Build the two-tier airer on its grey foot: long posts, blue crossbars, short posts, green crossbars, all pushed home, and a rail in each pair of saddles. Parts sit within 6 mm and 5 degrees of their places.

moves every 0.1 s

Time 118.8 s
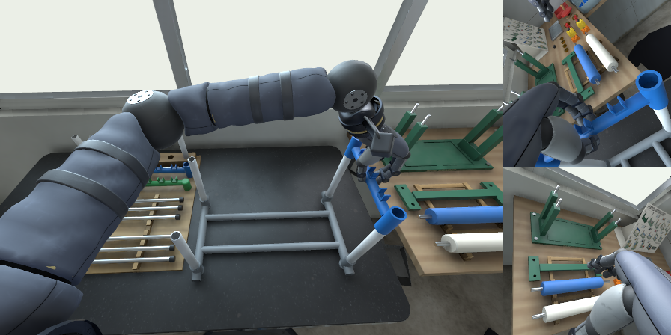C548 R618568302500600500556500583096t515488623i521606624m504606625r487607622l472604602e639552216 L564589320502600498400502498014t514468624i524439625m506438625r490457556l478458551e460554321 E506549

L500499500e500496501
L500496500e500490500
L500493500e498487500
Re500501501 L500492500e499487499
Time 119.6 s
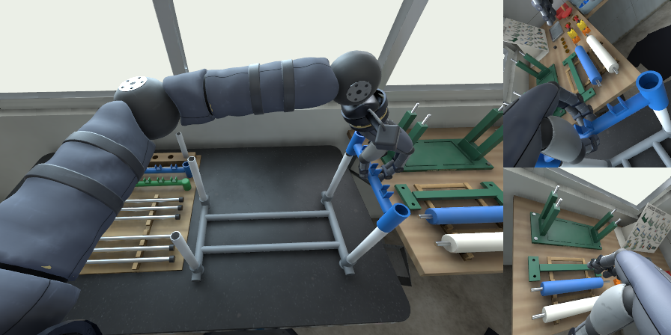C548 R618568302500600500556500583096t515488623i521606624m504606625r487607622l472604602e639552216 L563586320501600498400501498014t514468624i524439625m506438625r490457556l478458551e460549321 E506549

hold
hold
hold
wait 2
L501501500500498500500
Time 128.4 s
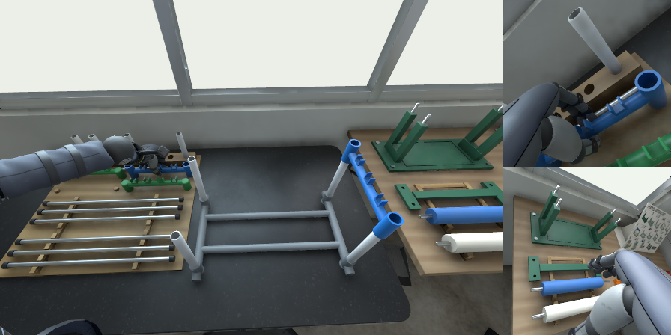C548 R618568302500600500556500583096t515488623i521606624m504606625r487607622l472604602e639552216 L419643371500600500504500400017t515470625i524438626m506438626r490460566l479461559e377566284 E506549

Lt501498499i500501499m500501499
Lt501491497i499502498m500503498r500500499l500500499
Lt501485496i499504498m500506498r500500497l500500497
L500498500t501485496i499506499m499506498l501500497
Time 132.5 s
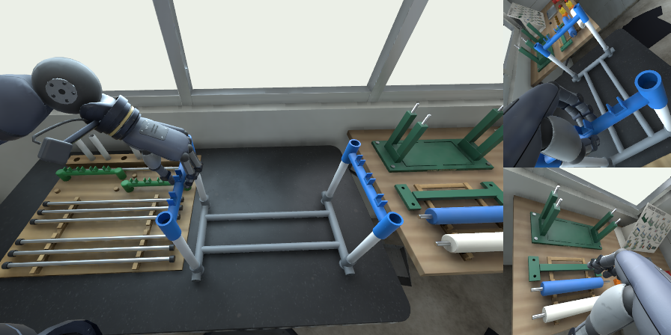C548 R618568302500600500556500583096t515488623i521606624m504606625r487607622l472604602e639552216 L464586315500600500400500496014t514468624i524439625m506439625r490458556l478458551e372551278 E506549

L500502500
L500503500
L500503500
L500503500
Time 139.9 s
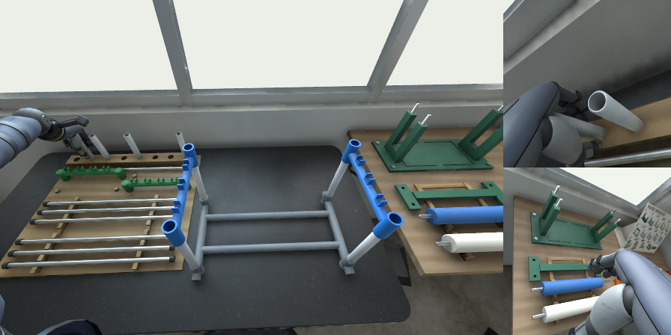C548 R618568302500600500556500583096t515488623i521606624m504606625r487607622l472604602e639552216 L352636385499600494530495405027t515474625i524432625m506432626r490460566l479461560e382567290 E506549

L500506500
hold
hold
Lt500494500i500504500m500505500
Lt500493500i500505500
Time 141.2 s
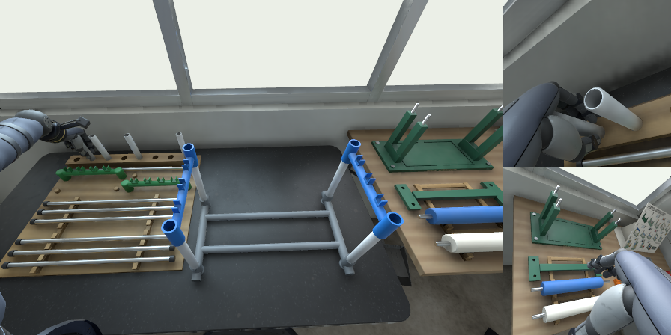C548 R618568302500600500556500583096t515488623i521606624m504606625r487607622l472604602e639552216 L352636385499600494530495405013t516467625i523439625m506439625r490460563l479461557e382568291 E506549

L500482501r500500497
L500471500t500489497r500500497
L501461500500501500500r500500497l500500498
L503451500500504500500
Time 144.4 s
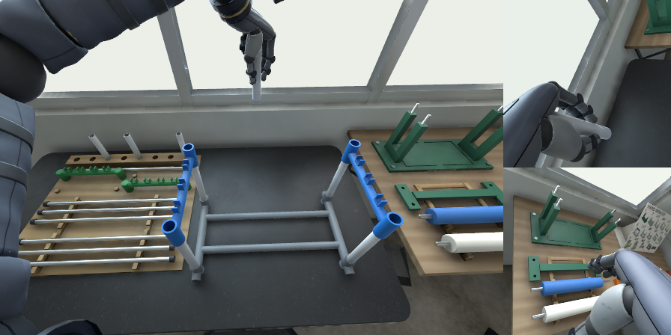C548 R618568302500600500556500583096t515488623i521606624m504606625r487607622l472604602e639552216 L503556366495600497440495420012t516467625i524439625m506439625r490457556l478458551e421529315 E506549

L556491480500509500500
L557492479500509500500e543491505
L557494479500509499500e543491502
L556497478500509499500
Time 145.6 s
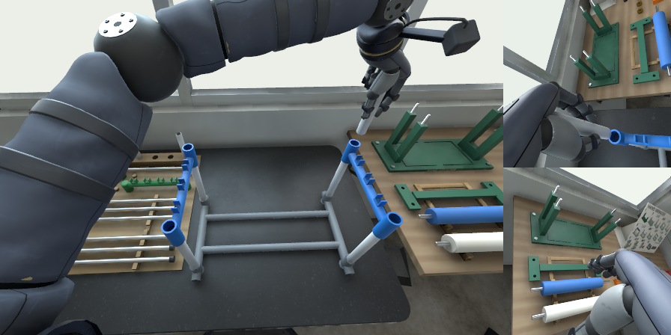C548 R618568302500600500556500583096t515488623i521606624m504606625r487607622l472604602e639552216 L563566344495600499416495446012t516467625i524439625m506439625r490457556l478458551e467528315 E506549

L500515499
L499507499
hold
L500500500
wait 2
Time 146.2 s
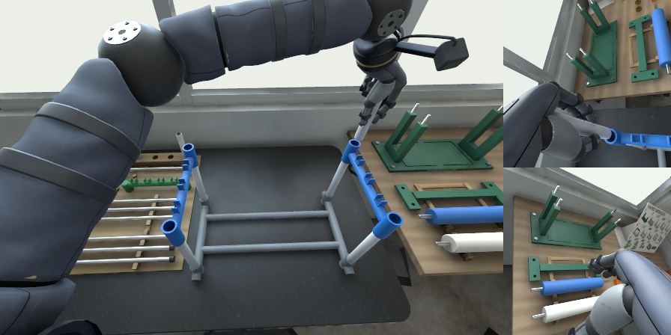C548 R618568302500600500556500583096t515488623i521606624m504606625r487607622l472604602e639552216 L563569344495600499416495446012t516467625i524439625m506439625r490457556l478458551e467530316 E506549

hold
L499503500500500501500
L498506500499500502500
L499506500499500502500
L500505500
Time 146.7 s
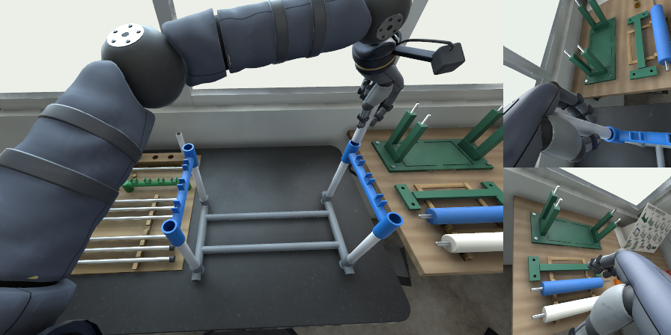C548 R618568302500600500556500583096t515488623i521606624m504606625r487607622l472604602e639552216 L563570344493600498416493446012t516467625i524439625m506439625r490457556l478458551e468531316 E506549

L500506500
L499507500
L499508500
L500508500t499490497i499504499
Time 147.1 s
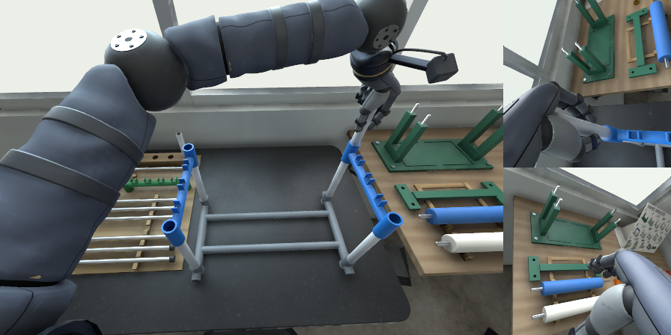C548 R618568302500600500556500583096t515488623i521606624m504606625r487607622l472604602e639552216 L563574344493600498416493446012t516467625i524439625m506439625r490457556l478458551e467532317 E506549

L500505500
hold
hold
L499500500
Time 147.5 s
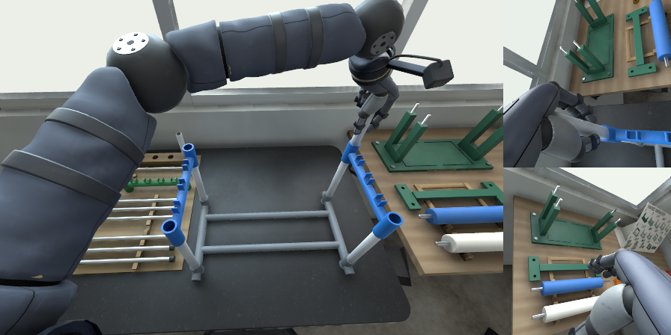C548 R618568302500600500556500583096t515488623i521606624m504606625r487607622l472604602e639552216 L563575344493600498416493446012t515467625i523440625m506439625r490457556l478458551e467533317 E506549

L500503500
L500506500
L500507500
L499506500
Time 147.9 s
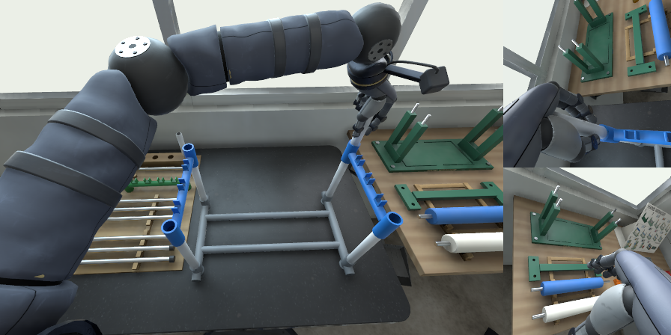C548 R618568302500600500556500583096t515488623i521606624m504606625r487607622l472604602e639552216 L563577344493600498416493446012t515467625i523440625m506439625r490457556l478458551e467534317 E506549

L499507500
L499510500
L500512500
L500515500
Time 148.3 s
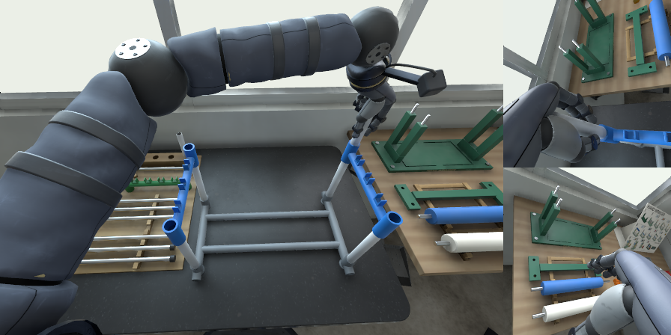C548 R618568302500600500556500583096t515488623i521606624m504606625r487607622l472604602e639552217 L563578345494600499416494446012t515467624i523440625m506440625r490457556l478458551e467535318 E506549

L500517501t501489497i500502500
L499520501
L499522501
L499522501
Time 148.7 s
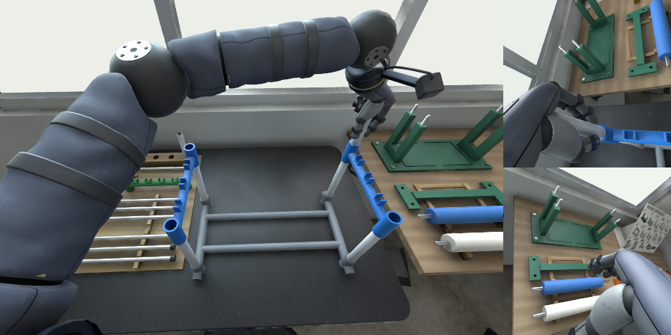C548 R618568302500600500556500583096t515488623i521606624m504606625r487607622l472604602e640552217 L563578345494600499416495446012t515467624i523440625m506440624r490457556l478458551e467536319 E506549

L500522501
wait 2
L500515501t501492498m500503499
L500508501t500497500i500501500m500501500
L500499501t500501500i500499500m500499500
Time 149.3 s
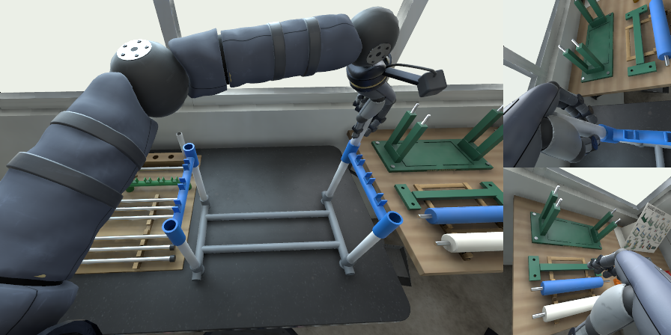C548 R618568302500600500556500583096t515488623i521606624m504606625r487607622l472604602e639552217 L563578345493600498416494446013t515468625i524440625m506440625r490457556l478458551e467535318 E506549

L499488500t500502500i500498500m500498500
L499471500t500503500i500497500m500497500
L499457499t500504500i500496500m500496500
L497449499500498500500t500510499i500489500m500490500r500502504l500502504e504467488
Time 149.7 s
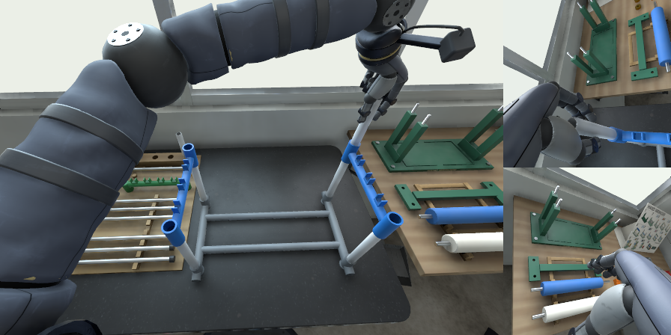C548 R618568302500600500556500583096t515488623i521606624m504606625r487607622l472604602e639552216 L563567344493600498416493446019t515471625i524437625m506436625r490457556l478458551e468530316 E506549

L491446501500496500500r500501504l500501503e500461486
L474454506500494500500t500506500m500493501r500502507l501502506e481470492
L455469510500493500500l500500503e464486503
L443485513500492500500r500500504l500500503e450496507
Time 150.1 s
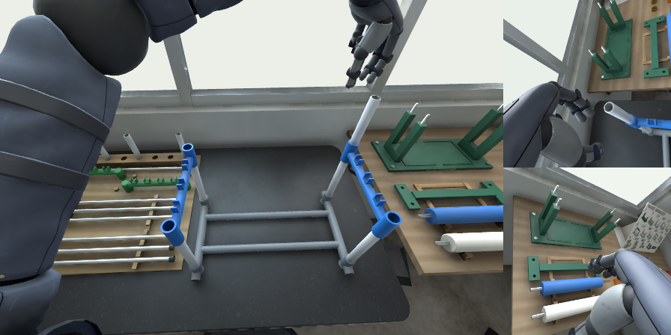C548 R618568302500600500556500583096t515488623i521606624m504606625r487607622l472604602e639552217 L549547347493600498422493438037t515480625i524427625m506427626r490459563l478460557e460518313 E506549

L439497514500492500500r500500502l500500502e446501507
L440504513500492500500r500500502e446504504
L442509512500492500500e447507501
L442512512500492500500r500500502l501500501e450508498
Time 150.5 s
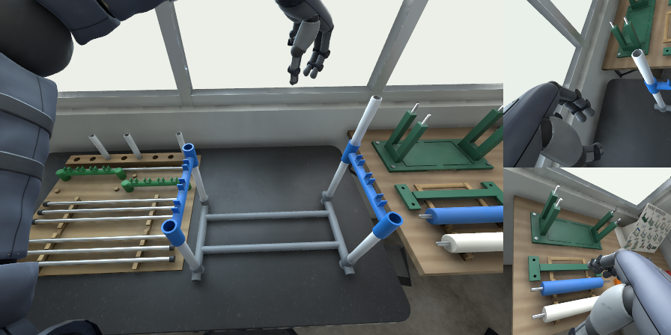C548 R618568302500600500556501583096t515488623i521606624m504606625r487607622l472604602e639552216 L526548352494600497429494430037t515480625i524427625m506427626r490459565l478460558e436520315 E506549

L442513513499492500500e451509494
L441515513499492500500l500501501
L442515513500492501500l500501501
L442515512500491501500
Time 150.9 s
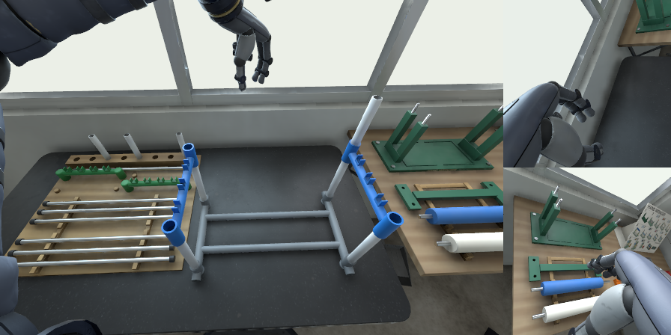C548 R618568302500600500556500583096t515488623i521606624m504606625r487607622l472604602e639552216 L500554358495600496438494422037t515480625i524427625m506427626r490459566l478461560e415525311 E506549

L442514512500491500500e458512484
L442515512500492500500e461512482
L442515512500492500500e464514481
L442515513500492500500e467515480
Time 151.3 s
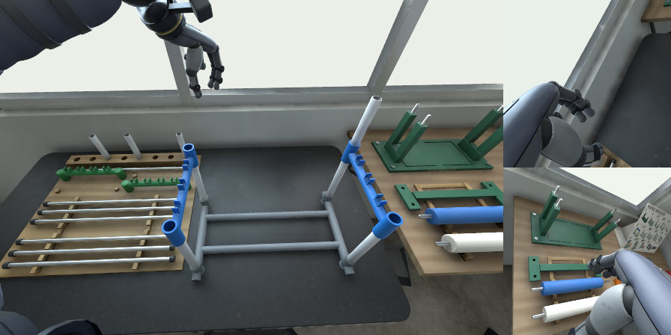C548 R618568302500600500556500583096t515488623i521606624m504606625r487607622l472604602e639552216 L471562363496600496450494413037t515480625i524427625m506427626r490459566l479461560e397531303 E506549

L442514513500492501500e470514479
L443515512500492501500e473514479
L443515512500492500500e476514480
L442514513500492500500e478511479
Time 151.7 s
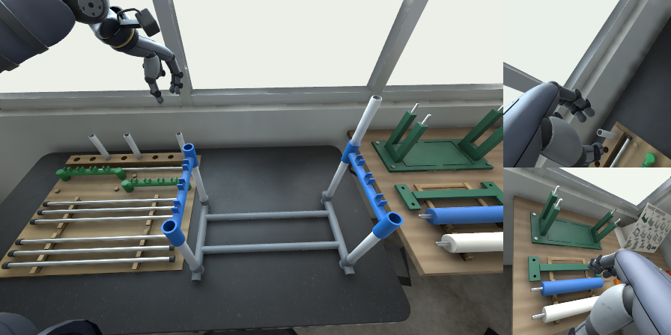C548 R618568302500600500556500583096t515488623i521606624m504606625r487607622l472604602e639552216 L446569369496600495461494408037t515480625i524427625m506427626r490459566l479461560e385538294 E506549

L441515513500492500500
L442515512500492500500
L443515512500491501500
L443515513501491501500
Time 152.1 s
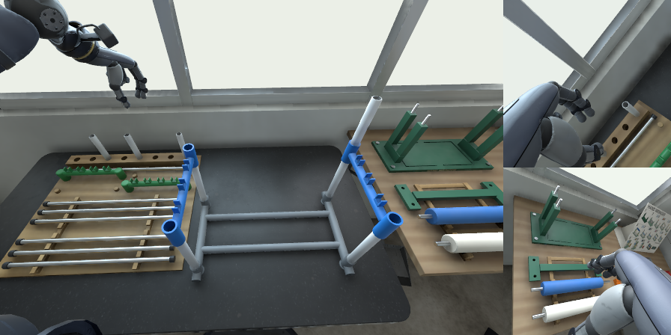C548 R618568302500600500556500583096t515488623i521606624m504606625r487607622l472604602e639552216 L423574373496600494472494404037t515480625i524427625m506427626r490459566l479461560e378543286 E506549

L442515513501492500500
L442516512500492500500e493504489
L443517512500492500500
L444519512501492500500
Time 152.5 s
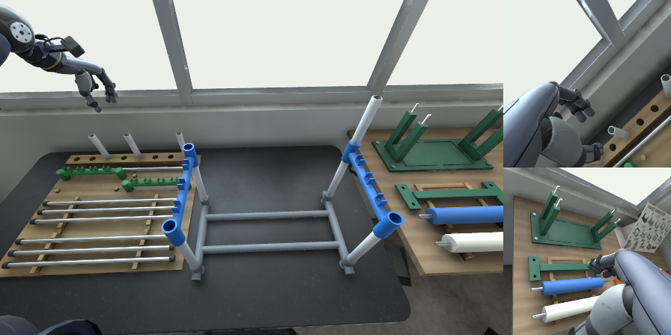C548 R618568302500600500556500583096t515488623i521606624m504606625r487607622l472604602e639552216 L395582380498600494485494401037t515480625i524427625m506427626r490459566l479461560e375545282 E506549

L445523512501492501500
L448526511500492501500
L453529510500492500500
L462531508501493500500
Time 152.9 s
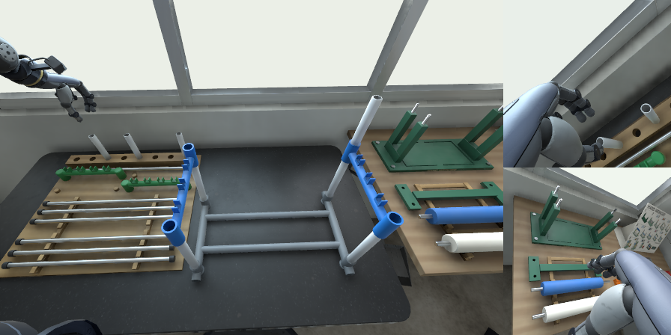C548 R618568302500600500556500583096t515488623i521606624m504606625r487607622l472604602e639552216 L375592383498600494496494400037t515480625i524427625m506427626r490459566l479461560e375549283 E506549

L472532506501494501500
L483530504500495501500
L492527502500496500500
L497521501e500503501
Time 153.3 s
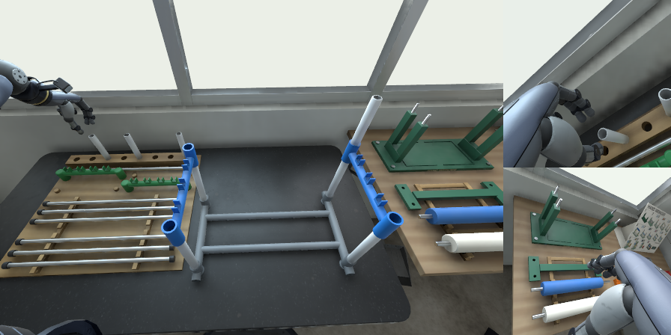C548 R618568302500600500556500583096t515488623i521606624m504606625r487607622l472604602e639552216 L366607385499600494504494400037t515480625i524427625m506427626r490459566l479461560e376554285 E506549

L499515500
L500507500
hold
L501500500
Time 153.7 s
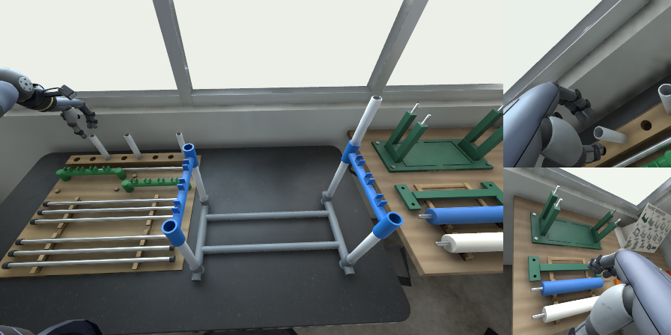C548 R618568302500600500556500583096t515488623i521606624m504606625r487607622l472604602e639552216 L366610385499600495504495400037t515480625i524427625m506427626r490459566l479461560e377554285 E506549

hold
L500501500t500495500i500504500m500505500
L500507500t501495499i500502500m500502499r500500499l500500499
L501516500t501491498i500504499m500504498r500500497l501499498
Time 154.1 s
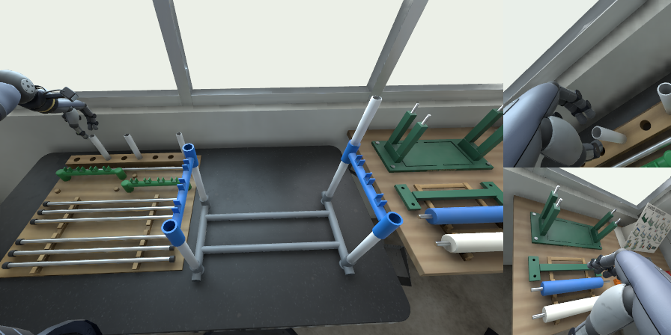C548 R618568302500600500556500583096t515488623i521606624m504606625r487607622l472604602e639552216 L366611386498600495504495400031t515476625i524430625m506430625r490459566l479461560e377555286 E506549

L501525500t500498500i500501500m500501500r500501500l501500500
L500531500t500496500i500502500m500503500r500500499l501500500
L500535500t500494499i500503500m500504500r500500497l500500498
L500535500t500499500i500501500m500501500r500500501l500500501
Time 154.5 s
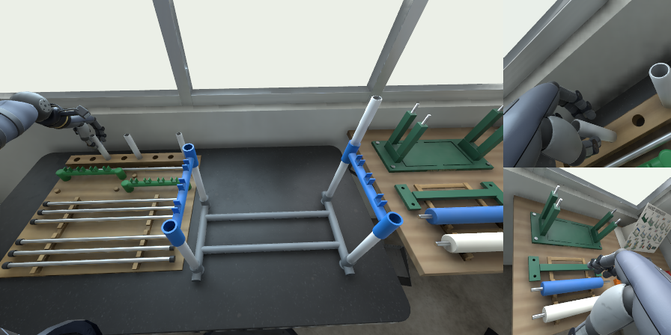C548 R618568302500600500556500583096t515488623i521606624m504606625r487607622l472604602e639552216 L366626385499600494504494400021t515469623i524432625m506433625r490460564l479461558e378560287 E506549

L500531500t500504500l500500501
L500525499m500498501r500500502
L500517499
L500511500
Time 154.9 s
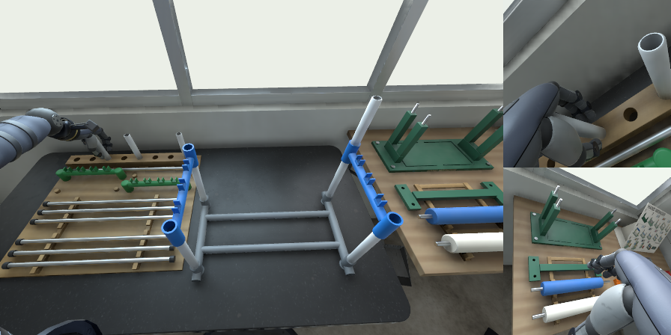C548 R618568302500600500556500583096t515488623i521606624m504606625r487607622l472604602e639552216 L366636385499600494504495400027t515474624i524432625m506432625r490460566l479461559e380565288 E506549

L500506500
hold
hold
Lt500497501i500503501m500505500
Lt500491501i500509501
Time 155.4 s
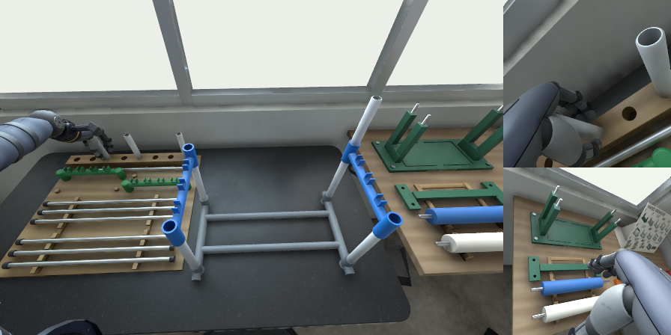C548 R618568302500600500556500583096t515488623i521606624m504606625r487607622l472604602e639552216 L366637385499600495504495400025t515473624i524433626m506434626r490460566l479461559e380565289 E506549

Lt500496500i500505500m500506500
Lt500495500i500506500m500506500
Lt500497499i500503499m500502499
Lt500492498i499505499m500502498r500500498l500500498
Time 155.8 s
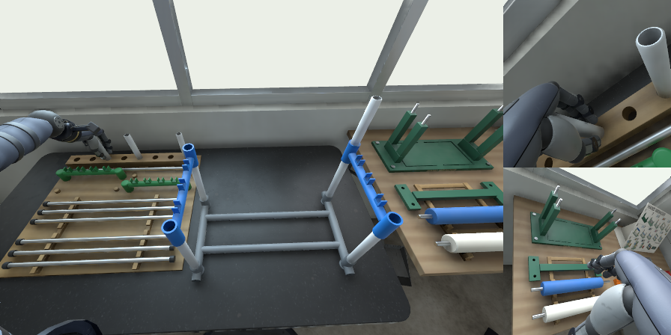C548 R618568302500600500556500583096t515488623i521606624m504606625r487607622l472604602e639552216 L366637385498600495504495400015t515469625i524440626m506438626r490460566l479461559e380565289 E506549

L500498500t501489497i499505498m500503498r500500497
L500491500t500492498i499503499l501500497
L500481500t500493498i500503499r500500497
L500469500r500500497l501499497e494485495
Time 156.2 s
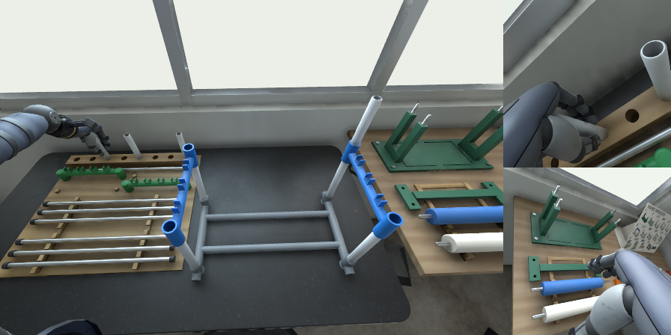C548 R618568302500600500556500583096t515488623i521606624m504606625r487607622l472604602e639552216 L366632385499600494504494400013t515468624i524441625m506439625r490460562l479461556e379564288 E506549

L502460500500501501500e494479494
L513454497500505500500r500500497l500500498
L525451493500508500500t500492498i499503499m500504499l500500498
L535454489500509500500t500493498r500499498
